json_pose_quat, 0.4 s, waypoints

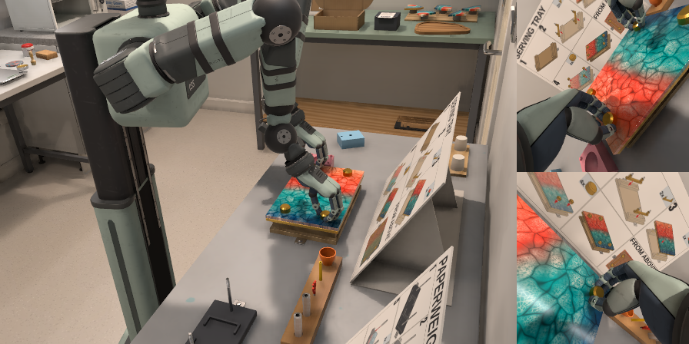R 433 -116 65, 0 0 -100, 95 -30 0, 16, tips 12 25 104, 18 54 105, 3 54 106, -10 50 102. L 380 98 64, -1 2 -100, -95 31 1, 16, tips 11 -26 103, 18 -56 105, 3 -53 105, -11 -49 103. Base. Camera 497 -1035 700, -19 85 -49, 98 18 -7
{"right": {"position": [0.433, -0.116, 0.065], "rotation": [0.001, 0.807, 0.591, -0.003], "gripper": 0.016, "thumb": [0.012, 0.025, 0.104], "index": [0.018, 0.054, 0.105], "middle": [0.003, 0.054, 0.106], "ring": [-0.010, 0.050, 0.102]}, "left": {"position": [0.380, 0.098, 0.064], "rotation": [0.001, -0.587, 0.809, 0.008], "gripper": 0.016, "thumb": [0.011, -0.026, 0.103], "index": [0.018, -0.056, 0.105], "middle": [0.003, -0.053, 0.105], "ring": [-0.011, -0.049, 0.103]}, "base": [0.000, 0.000, 0.000]}

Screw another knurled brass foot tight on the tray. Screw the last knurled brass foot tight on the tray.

{"right": {"rotation": [0.000, 0.923, 0.385, -0.004], "gripper": 0.002, "thumb": [0.015, 0.037, 0.101], "index": [0.017, 0.046, 0.103], "middle": [0.003, 0.049, 0.104], "ring": [-0.010, 0.051, 0.102]}, "left": {"position": [0.378, 0.095, 0.065], "rotation": [-0.006, -0.381, 0.925, 0.003], "gripper": 0.001, "thumb": [0.015, -0.042, 0.098], "index": [0.017, -0.043, 0.101], "middle": [0.004, -0.046, 0.102], "ring": [-0.011, -0.049, 0.102]}}
